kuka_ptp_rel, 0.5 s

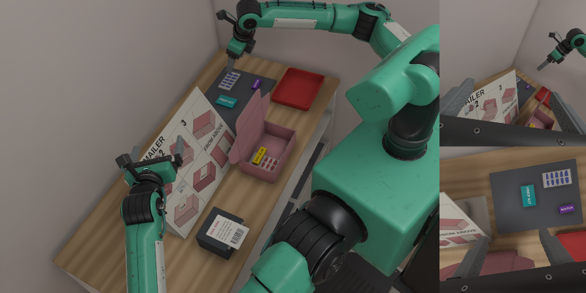R joints 82 31 -71 86 73 -87 32, 720 -143 310, 30 13 -95, 34 -94 -2, 74. L joints -4 75 18 132 -85 33 3, 519 299 445, 71 -67 -21, -64 -75 18, 110. Torso joints 687. Base. Camera -123 524 1232, 52 -33 -79, -67 -73 -14

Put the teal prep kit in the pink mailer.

R: PTP_REL {A1 -2.10, A2 -4.44, A3 0.10, A4 -16.69, A5 -1.38, A6 5.89, A7 -12.48}
R: GRIP(71.2)
L: PTP_REL {A1 -0.04, A2 -0.02, A3 0.09, A4 0.06, A5 -0.06, A6 0.03, A7 0.08}
